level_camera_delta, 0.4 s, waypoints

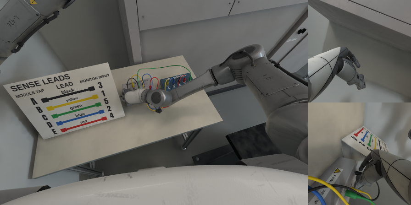R -137 608 440, -33 52 79, -93 -4 -36, 7, tips 17 34 122, 18 67 123, 7 48 74, -11 46 66. L -323 146 545, -55 70 45, -8 49 -87, 13, tips 16 -30 122, 18 -71 124, 6 -47 80, -11 -44 71. Base. Head -7 58. Camera 695, 0 85 53, 100 0 0

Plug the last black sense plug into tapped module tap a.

R498480502501497496499t500500500i500500500m500499506r500498505 L500500500500500500501t500501500i500500500m500500500r500499500 B500500500 E500500
